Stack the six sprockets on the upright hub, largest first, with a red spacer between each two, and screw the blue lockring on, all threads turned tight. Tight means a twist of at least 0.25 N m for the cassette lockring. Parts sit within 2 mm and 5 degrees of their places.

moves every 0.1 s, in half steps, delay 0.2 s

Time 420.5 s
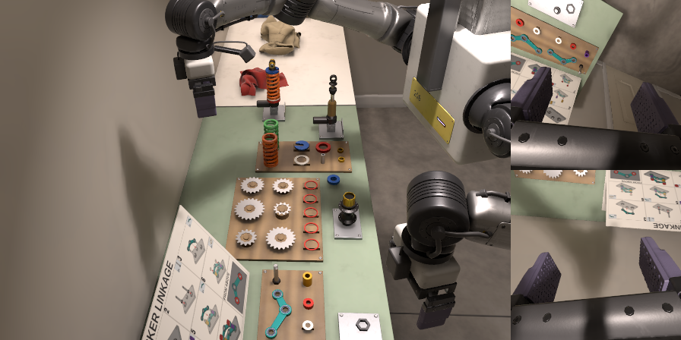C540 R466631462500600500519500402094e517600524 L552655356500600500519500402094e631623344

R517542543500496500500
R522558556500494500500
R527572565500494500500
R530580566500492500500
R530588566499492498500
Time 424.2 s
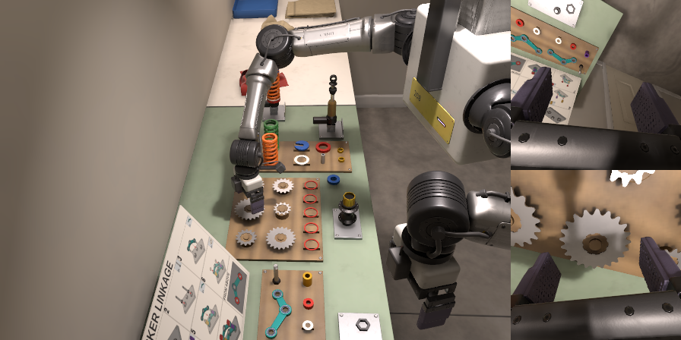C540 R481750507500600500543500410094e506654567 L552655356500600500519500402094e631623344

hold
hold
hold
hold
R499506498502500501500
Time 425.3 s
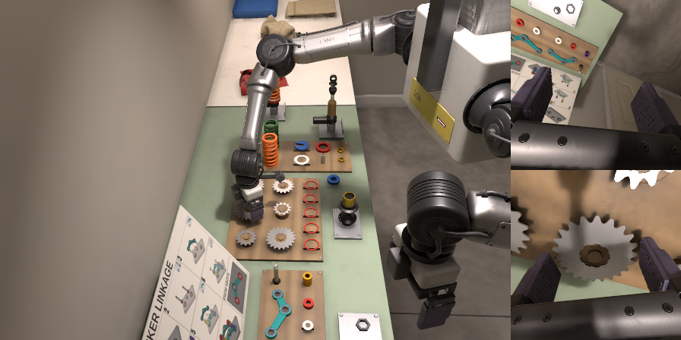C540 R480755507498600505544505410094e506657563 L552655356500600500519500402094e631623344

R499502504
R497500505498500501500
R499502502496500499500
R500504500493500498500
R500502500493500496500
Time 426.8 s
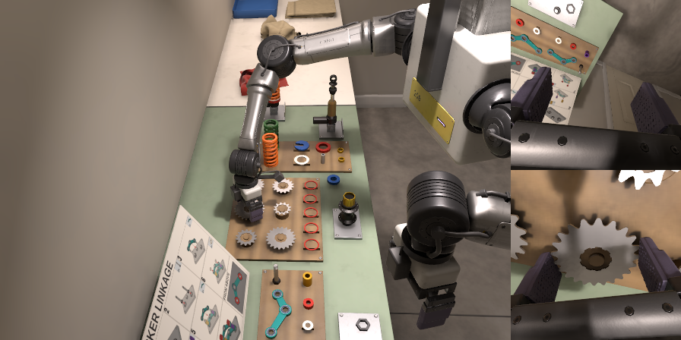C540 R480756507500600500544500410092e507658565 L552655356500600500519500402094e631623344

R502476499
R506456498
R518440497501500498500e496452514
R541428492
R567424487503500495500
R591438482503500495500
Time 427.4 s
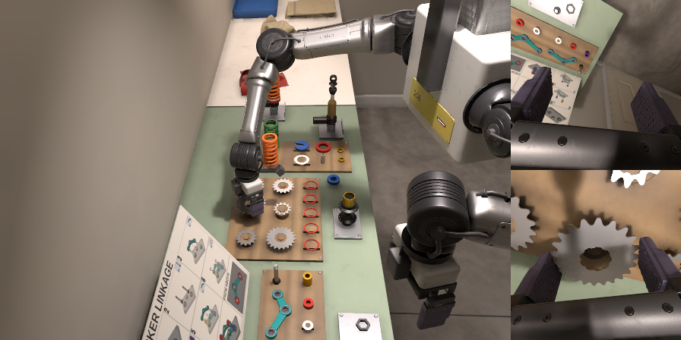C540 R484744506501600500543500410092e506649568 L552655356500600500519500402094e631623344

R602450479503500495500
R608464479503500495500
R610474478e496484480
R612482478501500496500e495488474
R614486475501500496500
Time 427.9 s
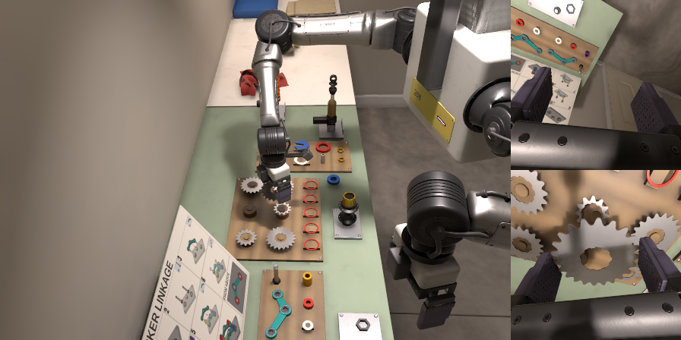C540 R507732502504600502543500410092e506640569 L552655356500600500519500402094e631623344

R616490475502500493500
R614494475
R608498479501500496500
R599500482501500496500
R577502484e500520450
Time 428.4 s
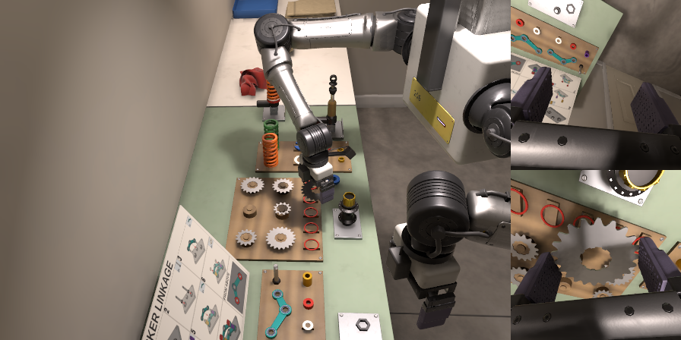C540 R537729496507600504543500410092e504643558 L552655356500600500519500402094e631623344

R555504488501500498500
R531508493
R518510497
hold
R500502500
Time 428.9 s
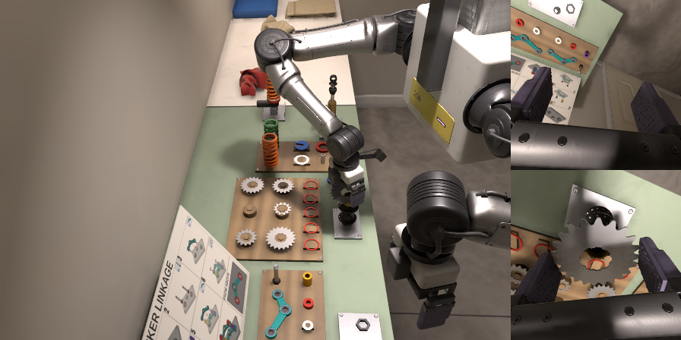C540 R552731493509599504543500410092e504648549 L552655356500600500519500402094e631623344

hold
hold
R500506500
R500510500
R502510499500498500500
R502506501
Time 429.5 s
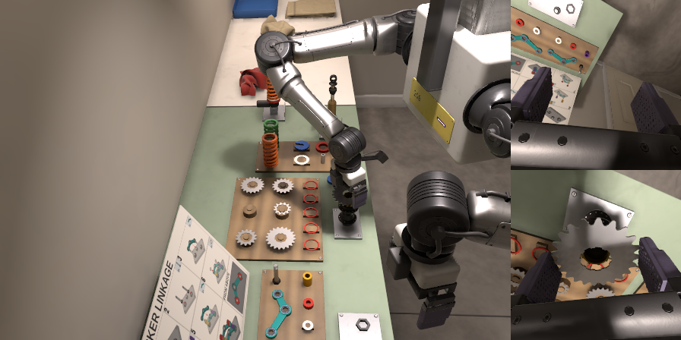C540 R553732493509599504543500410092e505649549 L552655356500600500519500402094e631623344

R502502501
R505500503
R504502501499500504500
R502504501496500507500
R502504501495500512500
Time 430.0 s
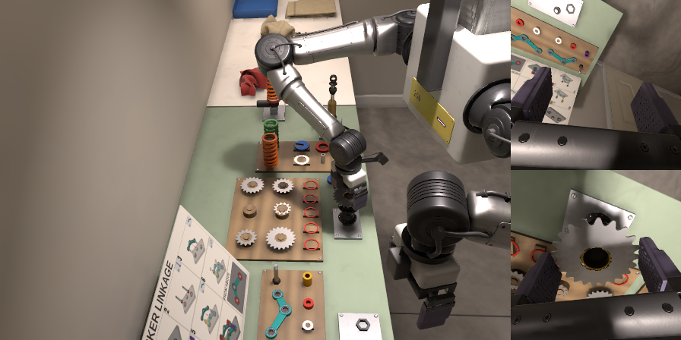C540 R553733493509600504544500410092e505650548 L552655356500600500519500402094e631623344

R501506502493500512500
R500506500496500509500
R498504501
hold
hold
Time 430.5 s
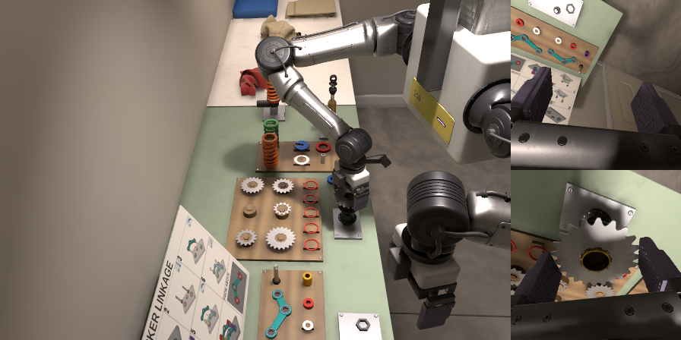C540 R553735493500600500544500410092e505652548 L552655356500600500519500402094e631623344

R500500500
hold
R500502500
R500512500
R500520500
R500522500
R500518500
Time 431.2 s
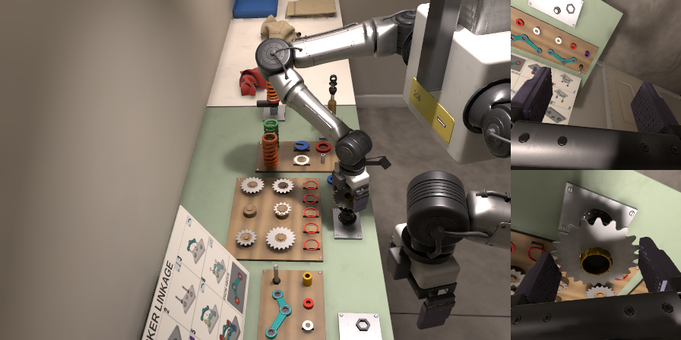C540 R553737493500600500544500410092e505654548 L552655356500600500519500402094e631623344

R500514500
R500508500500500500510
R500504500
hold
hold
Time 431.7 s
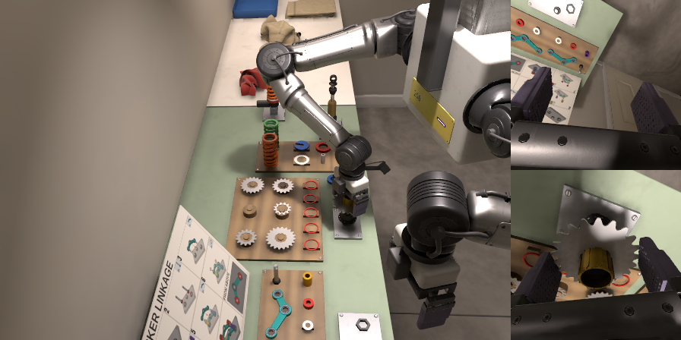C540 R553740493500600500544500410094e506656547 L552655356500600500519500402094e631623344

hold
hold
R500490500
R500478500500500500460
R500460500
R497448503
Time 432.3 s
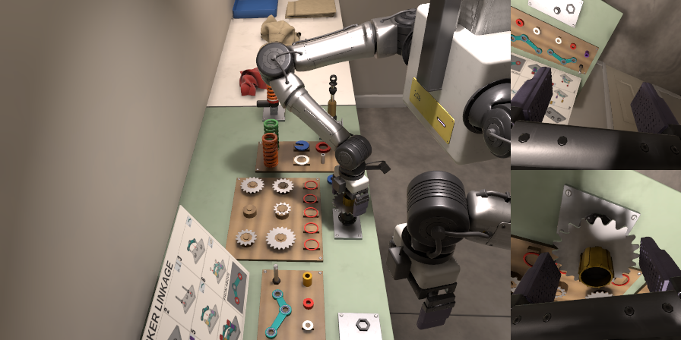C540 R553738493500600500544500410094e505655548 L552655356500600500519500402094e631623344

R486452523500498500500
R472466548500494500500e496450557
R457484575500492500500e501456591
R447498590500492500500e513478623
R445514597500492500500e529516652
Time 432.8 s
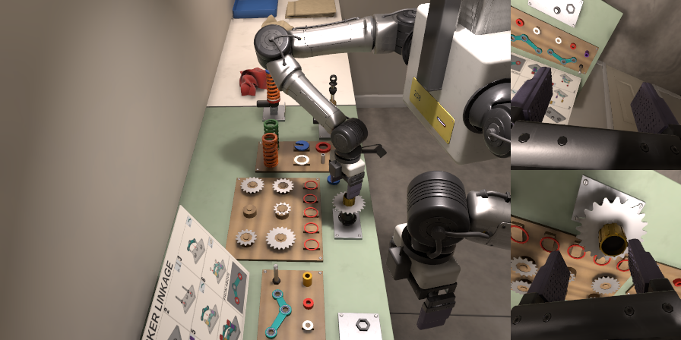C540 R546728504499600500547500412056e504643559 L552655356500600500519500402094e631623344

R445524599500492500500e547536661
R448540594500492500500e562554649
R450556587502492499500e561550618
R461572567502492499500e552554579
R471580550500492500500e539550547
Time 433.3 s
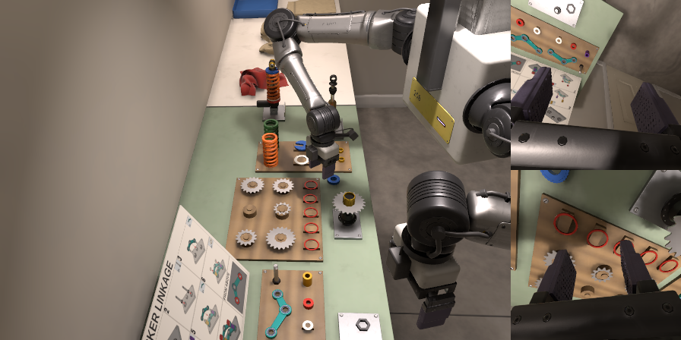C540 R533738528501600500554500416054e516652596 L552655356500600500519500402094e631623344

R483572528501494502500e522546519
R491556513501496502500e508532500
R499538502e500520494
R500524500
R500512500
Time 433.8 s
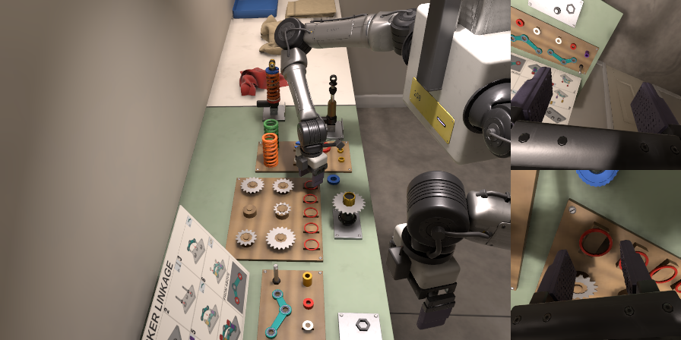C540 R530753533500600500557500418054e522662602 L552655356500600500519500402094e631623344

hold
R500500500
hold
R500502500
R500506500
R502510499
R502514499
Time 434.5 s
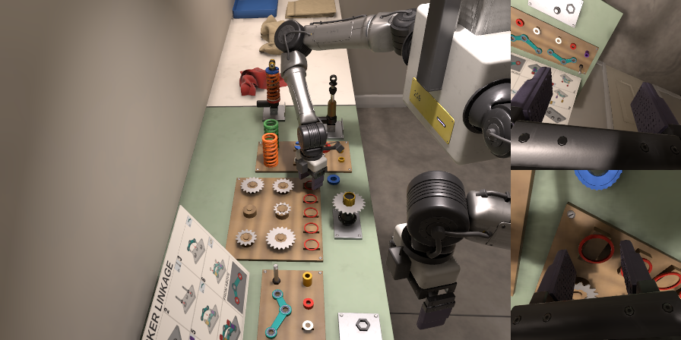C540 R530755534500600500557500418054e522663601 L552655356500600500519500402094e631623344

R500514500
R498512501
R500508500
hold
hold
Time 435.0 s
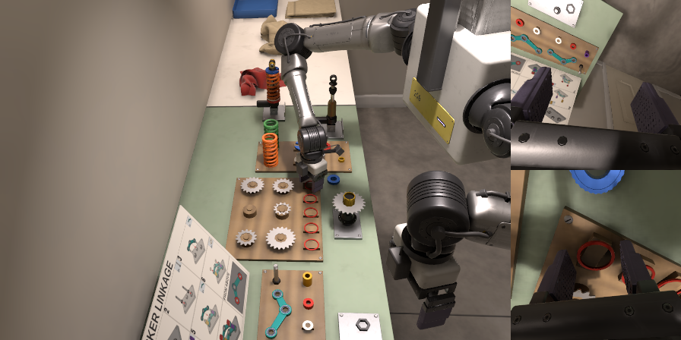C540 R530758534500600500557500418054e522665600 L552655356500600500519500402094e631623344

R500500500500498500476
hold
hold
hold
hold
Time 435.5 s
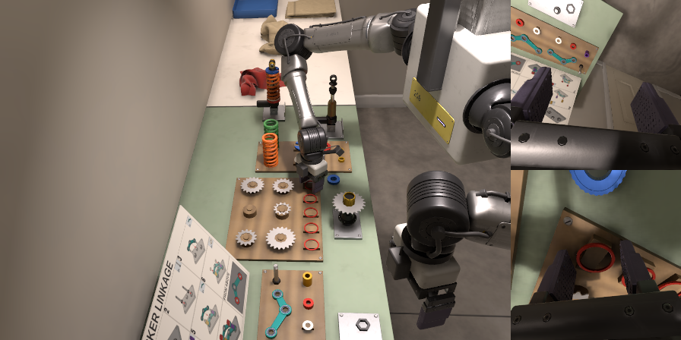C540 R530758533500600500558500418054e522665600 L552655356500600500519500402094e631623344

hold
hold
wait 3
R500490500
R500476500
R501454496499500498500
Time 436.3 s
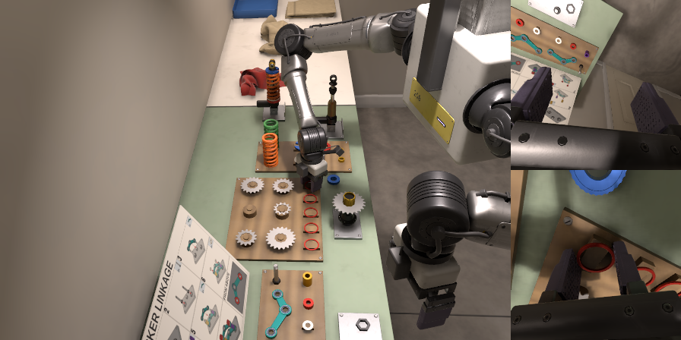C540 R530757533500600500558500418041e522665600 L552655356500600500519500402094e631623344

R505436490501502498500
R515420473503500495500
R526414453503500495500
R538422431503500495500
R547440418505500494500e452488414
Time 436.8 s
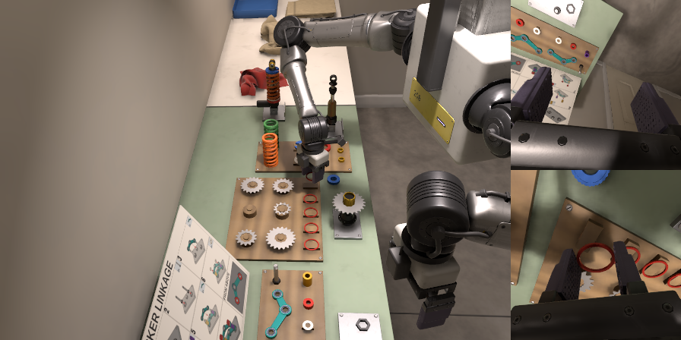C540 R532742530502600501557500418041e519657599 L552655356500600500519500402094e631623344

R552460406505500494500
R552472400503500495500
R553486403503500495500
R552494412503500495500
R540500430
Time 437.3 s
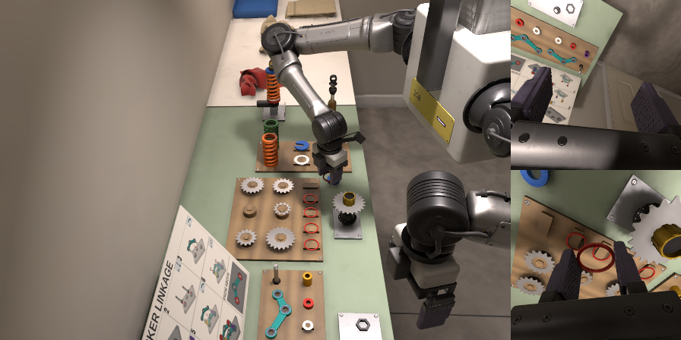C540 R546730505507600505557500418041e509659572 L552655356500600500519500402094e631623344

R529504450
R515510473499500498500
R507512488
R501508496
hold
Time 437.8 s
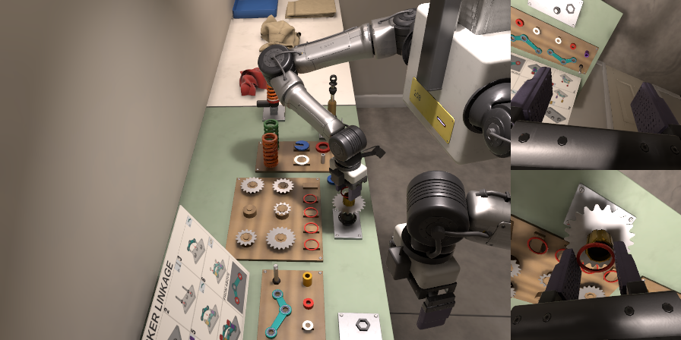C540 R553731493509599506557500418041e508664558 L552655356500600500519500402094e631623344

hold
hold
R500504500
R501506502502500499500
R502506501
R502504501
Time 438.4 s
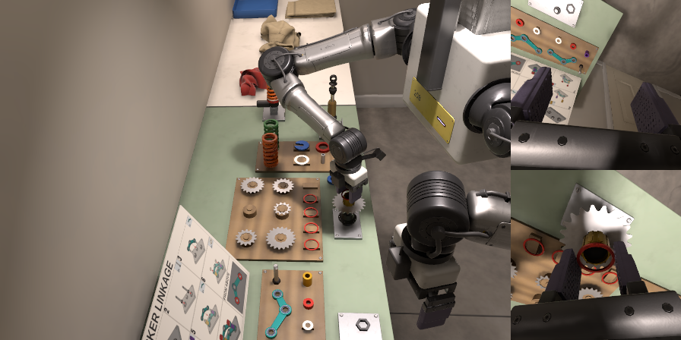C540 R553732493509599506557500418041e508665557 L552655356500600500519500402094e631623344

R502502501
R503502503
R503502503497500505500
R502504501494500508500
R502506501493500510500
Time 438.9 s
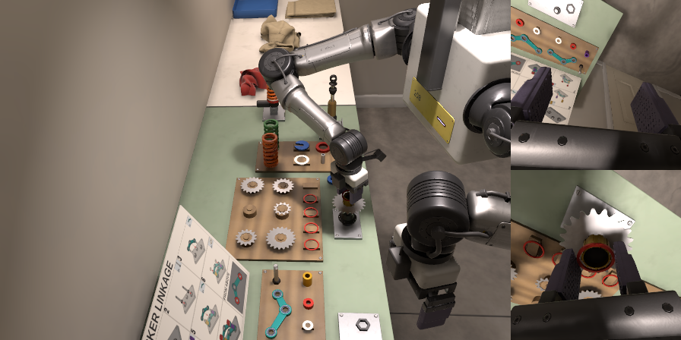C540 R553733493507600505557500418041e508665557 L552655356500600500519500402094e631623344

R501506502493500510500
R500506500496500507500
R500506500499500502500
hold
hold
